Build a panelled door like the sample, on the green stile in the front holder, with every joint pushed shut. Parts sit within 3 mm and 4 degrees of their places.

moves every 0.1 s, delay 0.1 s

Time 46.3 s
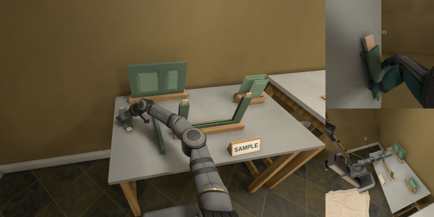C541 R444656414475577559408500461042t513511605i517565605m503565605e529610338

Rt503537488i500479494m500490497
Rt504539485i499476493m501487496
R501494498t504539484i499474492m501484495
R501489498i500474492m500483495
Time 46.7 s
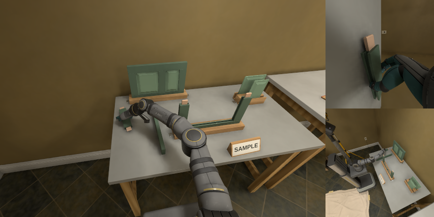C541 R444656414475577559408500461036t513516604i516564605m504566605e529610337

R501480498m500482495
R502475498t503532489i500478495m500485496
R502474499t503530491i499480495
R502477499t503534488i499478494m500484495
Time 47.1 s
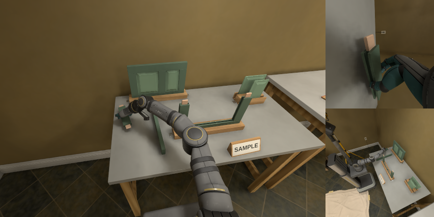C541 R444648414475577559408500461037t513515604i517564605m504566606e530606337

R502486499t503537486i500475493m500483495
R501493498t503539484i500474492
hold
hold
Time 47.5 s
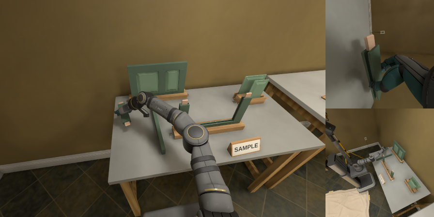C541 R444645414475577559408500461036t513515604i516563605m503566606e530605337

hold
R505488498501499500500
R508476497502497498500
R513468497504492494500
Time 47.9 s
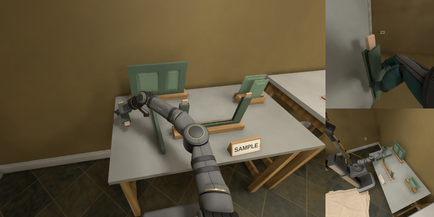C541 R445642414475576559409501460036t513515604i516563605m503566606e531603337

R515468496505488489500
R518470496507485486500
R520472495507484485500
R523472494507484485500
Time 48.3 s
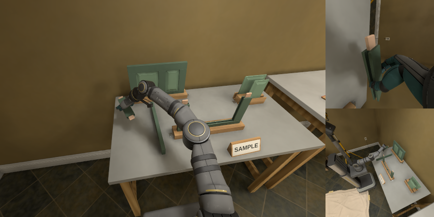C541 R451631413476575561418518446036t513515604i516563605m503566606e528597336

R524472494507484485500
R527471494507484485500
R528472493507484485500
R531472493507484484500
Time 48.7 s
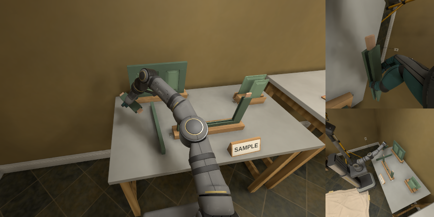C541 R459621412477574563435536433036t513515604i516563605m503566606e525591334

R532473492507484484500
R534473492506484484500
R536474492506484484500t502538484i501474492m501483494
R538475491506484484500
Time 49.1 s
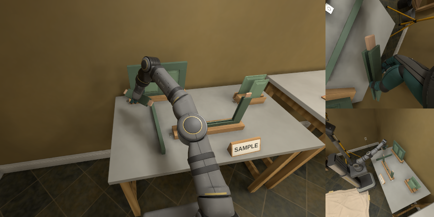C541 R471611410479574564458553426036t513515604i516563605m503566606e523585332

R539476491506484483500
R540477491506485483500
R541479491506485483500
R542480490506485484500
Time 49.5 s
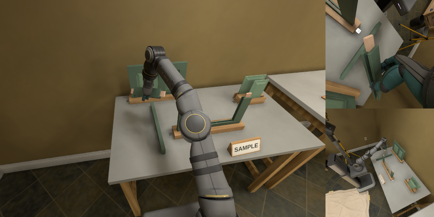C541 R484603408481573566484564425036t512515604i517563605m504566606e527579330

R543482491506484484500
R542483491506484484500
R543485491506485483500
R543486491506485483500
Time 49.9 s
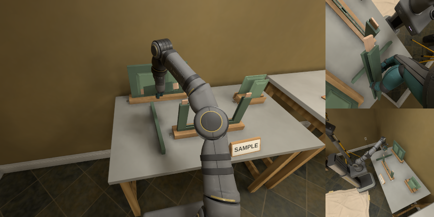C541 R498597405482571568512570430036t512515604i517563605m504566606e537573327

R543487491505485483500
R543489491505485483500
R543491491505485483500
R543493491505485483500
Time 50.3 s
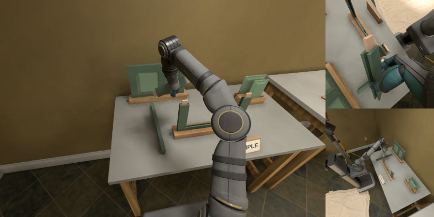C541 R513592402484570570539569439036t511515604i517563605m504566606e547567321

R543495492505485483500
R542497492505485483500e524491481
R542499492505486483500e523492480
R541501492504486483500t505539485i500475492m500482494
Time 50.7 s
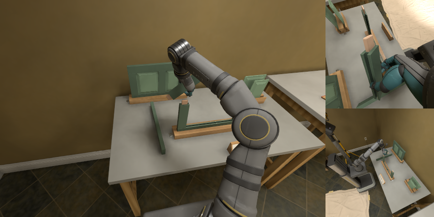C541 R528591400486569571563562453036t511515604i517563605m504566606e557562312

R540503493504486483500
R539505493504485482500
R538506493505485482500
R536508492505485482500
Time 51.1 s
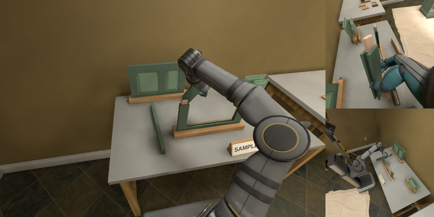C541 R542592398488568573583547469037t512515604i518563605m504566606e564559303

R535510493504486483500
R533512493504486483500
R532513494504486482500t506539484
R530515493504486482500
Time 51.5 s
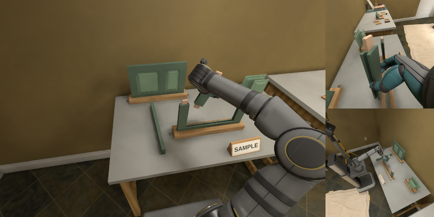C541 R554597396490566574596526490037t512515604i518563605m504566606e570558293

R528516494504486482500
R527518495504487482500
R526521495503487483500e509502486
R526530495503489485500e510505491
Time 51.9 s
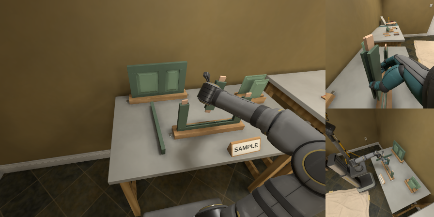C541 R563603395492565575600507505037t513515604i518563605m504566606e573558285

R526538494502491489500e512508496
R520538495
R512532496
R506520498
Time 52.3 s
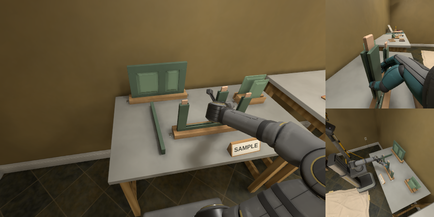C541 R570616393492565576599497513037t513515604i518563605m504566606e577561284

hold
R502502499
R501500499500500500500
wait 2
R501501500501501501500
R500503501501502502500
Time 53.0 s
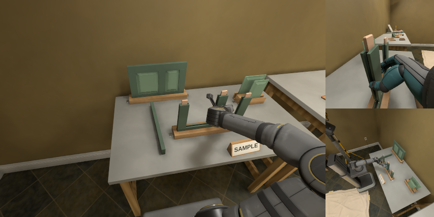C541 R570618393492565576599497513037t513515604i518563605m504566606e577561285

R500507501
R500510500
R501508499
hold
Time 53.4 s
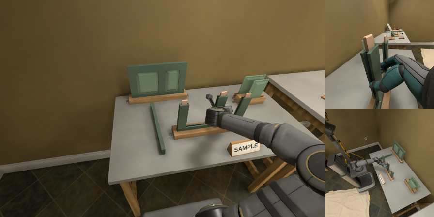C541 R570621394493564577599499511037t513515604i518563605m504566606e578562287

hold
hold
R502505499
R502510499
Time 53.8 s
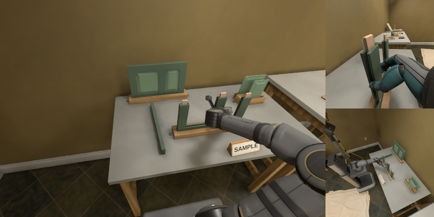C541 R570621394493564577599499511037t513515604i518563605m504566606e578563288

R501514499
R501513499
R501509499501500500500
hold
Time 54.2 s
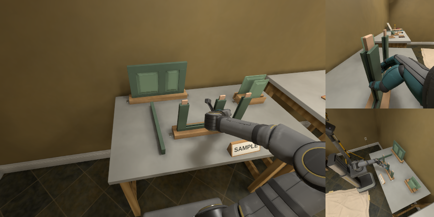C541 R570626394493564577599498511036t514515604i518563605m504565606e579564289

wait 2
Rt503531490i499481495m500487495
Rt501511498i500493499m500495499
Rt500499500i500501500m500501500
Rt500499500i500501500m500501500
Rt500499500i500502500m500502500
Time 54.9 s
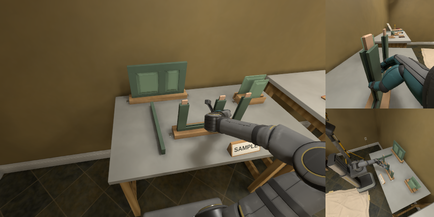C541 R570626394493563577599498511040t514512604i518565605m504567606e579564290

Rt500499500i500502500m500502500
Rt499495500i500505500m500506500
Rt499490500i500511500m500509500
Rt499492500i500507500m500506500
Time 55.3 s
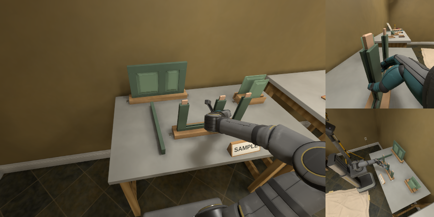C541 R570626394493563577599498511056t514505605i518573605m504574606e579564290

Rt499497500i500503500m500501500
R501499498
R502493491
R503485483t500501500
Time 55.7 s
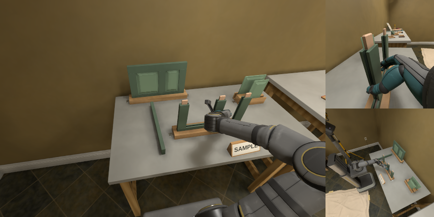C541 R570626393493563577599498511057t513504604i518574605m504574606e579564289

R504476475500500499500e494486471
R503471472500499497500t500503500i499497500m500497500
R502469476498497492500t500508500i499492500m500492500
R501468483496494487500t500512500i500488500m500488500
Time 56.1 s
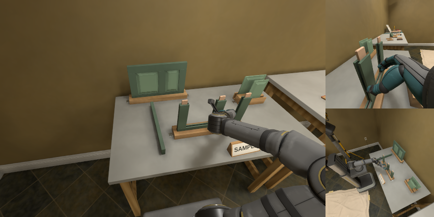C541 R570616385494564577599495512051t513507605i518571605m504571606e576559277

R499470491494492483500i500494499m500497499
R498470495493492482500t499500500i500499500m500498500
R497470497493491482500t500502500i500498500m500497500
R497470499493491482500t501512498i500491499m500494499
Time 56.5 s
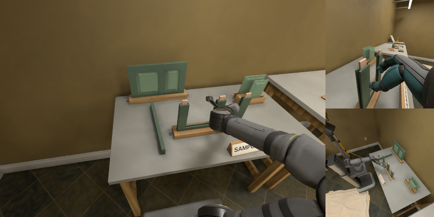C541 R570606382501571571594475523038t513514605i518565605m504565606e571555271

R497470501492491482500t500501500i500498500m500498500
R496470503492491482500t500507498i500495499m500497499
R496470505492490483500t499496501i500502501m500501501
R496472506491490484500
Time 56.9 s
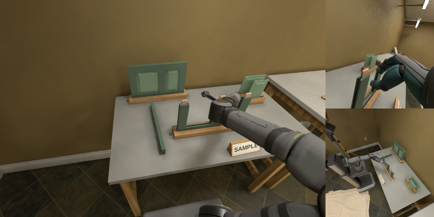C541 R568595383510576564583459537026t513521604i518559605m504561605e569553268

R495473508491489484500
R494475509490489484500i500501500
R494477510490489484500
R494479510490489485500
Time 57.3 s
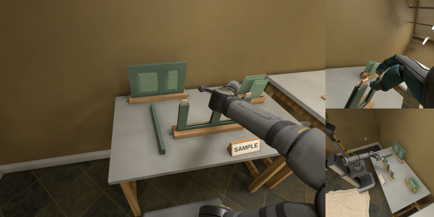C541 R566586386517581556568449553032t512517605i518561605m504562606e567552269

R494482511490489486500
R495485511491490487500
R496489509492492490500
R498492506494494493500
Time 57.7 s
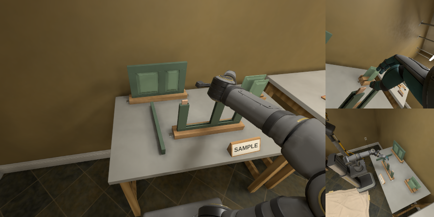C541 R564581390524584549552447566032t512517605i518561605m504562606e565551272

R499496503497496496500
hold
hold
hold
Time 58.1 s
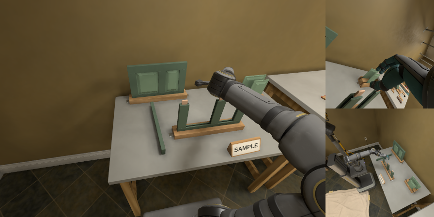C541 R563580391526584547548447570032t512517605i518561605m504562606e564551273

hold
hold
hold
R502501499
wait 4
B501495500
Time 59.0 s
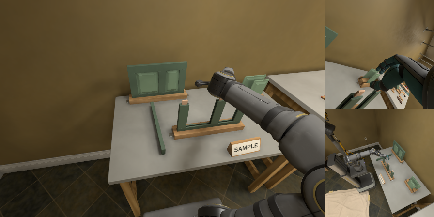C541 R564580391525584547548447570032t512517605i518561605m504562606e564551273

B503487500
B506477500
B508468500
B511460500
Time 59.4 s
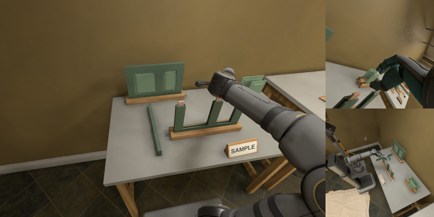C541 R564580391526584547548447570032t512517605i518561605m504562606e565551273

B512452499
B514445499
B515440500
B517436500
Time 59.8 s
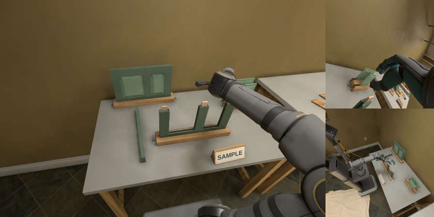C541 R564580391525584547548447569032t512517605i518561605m504562606e565551273

B517433500
B518431499
B518431500
R498498494500500500500 B517432500
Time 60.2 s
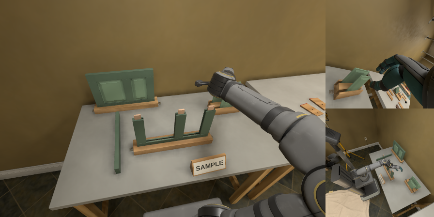C542 R563580390525585547548447570032t512517605i518561605m504562606e563551271

B516436500
B515440499
B514446499
B512452500
